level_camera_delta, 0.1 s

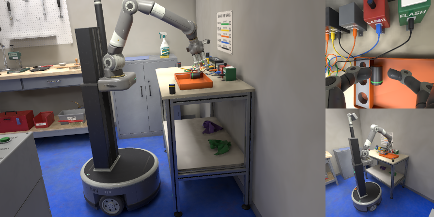R 251 293 1932, 30 89 34, 0 35 -94, 32, tips 0 -29 158, 30 124 157, 0 27 160, -30 125 156. Base. Camera 1274, -2 30 95, 100 8 0

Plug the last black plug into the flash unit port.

R462500523512503493501t500499500i500500500m500500500 B500500500
